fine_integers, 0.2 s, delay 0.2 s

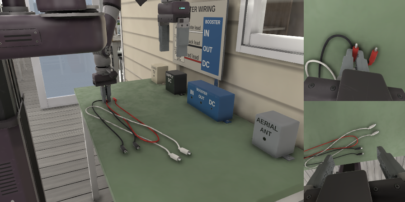R 324 -132 1045, 0 0 -100, 0 -100 0, 94. L 209 288 776, 0 1 -100, 100 8 0, 11. Base. Camera 5 -737 1145, 36 86 -35, 92 -39 -2
32431,-13170,104481,31406,2,-33,9400,20884,28778,77632,-21250,-23098,-82,1059,0,0,0

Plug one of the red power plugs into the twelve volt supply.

32436,-13171,104482,31412,1,-15,9400,21494,28902,79750,-21648,-22719,-58,0,9,0,1
